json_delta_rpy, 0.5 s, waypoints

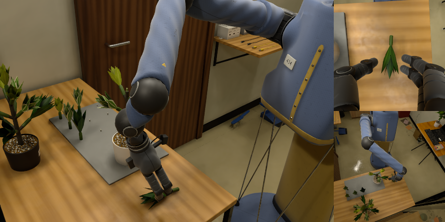R 773 166 70, -29 -6 -96, -20 98 0, 58, tips 0 -40 176, 15 40 178, -15 39 178. Base. Camera 1019 827 772, -33 -78 -53, -93 36 4

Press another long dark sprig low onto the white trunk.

{"arm": {"position": {"x": -14.4, "y": -2.8, "z": -42.5}, "rotation": {"roll": 0.2, "pitch": -1.5, "yaw": 0.0}, "grip": 0.33, "thumb": {"thumb_x": 0.0, "thumb_y": 4.5, "thumb_z": 0.0}, "index": {"index_x": 0.0, "index_y": -4.0, "index_z": 0.0}, "middle": {"middle_x": 0.0, "middle_y": -4.0, "middle_z": 0.0}}}
